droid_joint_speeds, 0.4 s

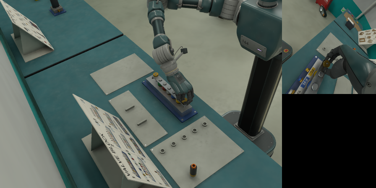R joints 104 43 -114 108 -56 45 130, 454 -21 895, 0 0 -100, -11 99 0, 23, tips 15 27 124, 25 66 126, 5 64 126, -10 42 56, -22 42 51. Torso joints 628. Base. Camera 957 577 1733, -31 -63 -71, -84 54 -11

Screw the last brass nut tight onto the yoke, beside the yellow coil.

[-0.29, -0.52, 0.36, -0.72, 0.31, 1.39, -1.77, 0.66, 0.000, -0.006, 0.000, -0.002, 0.012, -0.003, 0.002, 0.019, -0.002, 0.001, -0.002, 0.009, -0.001, -0.002, 0.008, -0.001, 0.000, 0.000, 0.000]
